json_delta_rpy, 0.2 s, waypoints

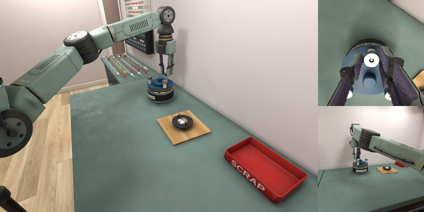R 866 52 129, 0 -1 -100, 21 -98 0, 30. Base. Camera 319 -465 403, 58 61 -54, 71 -70 -4

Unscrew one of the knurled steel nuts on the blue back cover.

{"arm": {"position": {"x": 0.1, "y": 0.6, "z": 0.2}, "rotation": {"roll": 0.3, "pitch": 0.0, "yaw": -52.4}, "grip": 0.24}, "base": {"forward": 0.3, "left": -0.3, "turn_left": 0.0}}
